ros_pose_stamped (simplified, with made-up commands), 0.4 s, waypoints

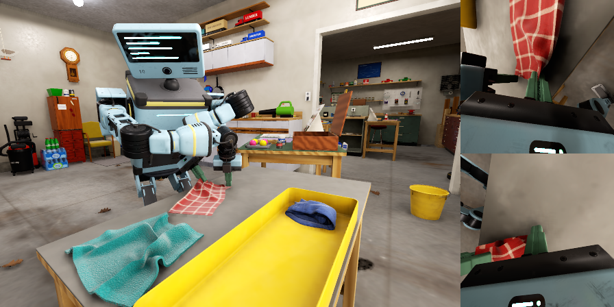R 420 126 15, -23 18 -96, 63 78 0, 0. L 370 31 35, 54 31 -78, -67 -40 -62, 2. Base. Camera 1165 -348 302, -83 54 -18, 55 84 -2
right_pose: {position: {x: 0.4205, y: 0.1257, z: 0.0154}, orientation: {x: -0.331, y: -0.932, z: -0.048, w: 0.140}}
right_gripper: {position: 0.0000}
left_pose: {position: {x: 0.3697, y: 0.0305, z: 0.0348}, orientation: {x: -0.820, y: 0.467, z: -0.165, w: 0.286}}
left_gripper: {position: 0.0021}
base: {forward: 0.0000, left: 0.0000, turn_left: 0.000}

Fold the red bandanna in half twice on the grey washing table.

right_pose: {position: {x: 0.4204, y: 0.1257, z: 0.0114}, orientation: {x: -0.333, y: -0.931, z: -0.045, w: 0.141}}
right_gripper: {position: 0.0013}
left_pose: {position: {x: 0.3636, y: 0.0249, z: 0.0388}, orientation: {x: -0.821, y: 0.468, z: -0.163, w: 0.284}}
left_gripper: {position: 0.0056}
base: {forward: 0.0000, left: 0.0001, turn_left: 0.000}
